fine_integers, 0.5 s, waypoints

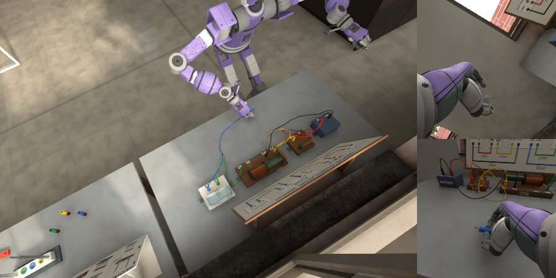R 451 -222 14, 4 52 -86, 100 -6 1, 1, tips 18 34 105, 19 57 107, 6 43 70, -10 40 62. L 547 371 243, 49 40 -77, -87 16 -47, 13, tips 17 -27 106, 17 -68 108, 6 -43 74, -10 -40 66. Base. Camera 1057 -681 1158, -45 12 -88, 46 88 -12
45137,-22179,1438,-19830,-18617,-5569,96,1787,3416,10539,1855,5692,10726,621,4332,7046,-1015,4022,6227,54676,37059,24318,-16855,17812,-632,1340,1690,-2704,10644,1716,-6757,10770,641,-4330,7415,-991,-4036,6557,0,0,0

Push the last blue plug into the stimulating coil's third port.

45109,-22230,3638,-19818,-18619,-5565,0,1765,3511,10534,1857,5377,10612,629,4442,6447,-1018,4213,5668,54674,37060,24318,-16854,17813,-632,1380,1688,-2633,10653,1703,-6750,10762,637,-4335,7430,-994,-4053,6540,4,14,0
